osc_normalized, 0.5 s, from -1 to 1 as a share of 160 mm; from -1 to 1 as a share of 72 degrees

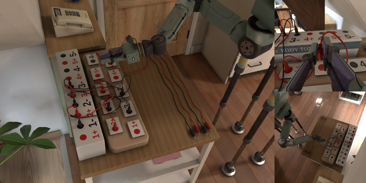R 886 -119 133, 98 -6 -17, -6 -100 -3, 10. Base. Camera 1041 749 920, -23 -62 -75, -95 30 4

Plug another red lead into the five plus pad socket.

[0.073, -0.031, -0.181, -0.020, -0.028, 0.048, 1.00, 0.000, 0.000, 0.000]
